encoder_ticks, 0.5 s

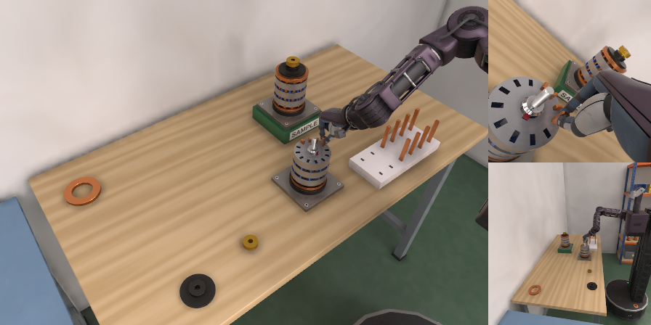R joints 101 11 -121 104 49 -70 115, 527 31 161, 11 0 -99, 99 -10 10, 0, tips 13 31 104, 14 44 106, 6 38 53, -9 36 47, -18 35 43. Torso joints 719. Base. Camera 19 681 891, 56 -42 -72, -60 -80 0
3201,2177,675,3231,2601,1246,3351,0,13,31,104,14,44,106,6,38,53,-9,36,47,-18,35,43,719,0,0,2048

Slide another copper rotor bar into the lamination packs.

3190,2176,671,3226,2590,1248,3356,0,15,45,99,16,30,100,6,38,53,-9,35,47,-18,35,42,720,0,0,2048
